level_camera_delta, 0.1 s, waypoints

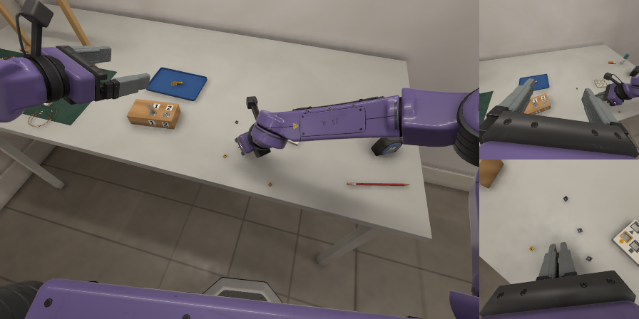R 21 575 420, -24 87 43, 88 0 48, 8. L -227 297 404, 46 43 77, 80 17 -57, 94. Camera 613, 0 84 54, 100 0 0

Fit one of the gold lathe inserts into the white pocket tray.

R549493515500468501497 L500500500
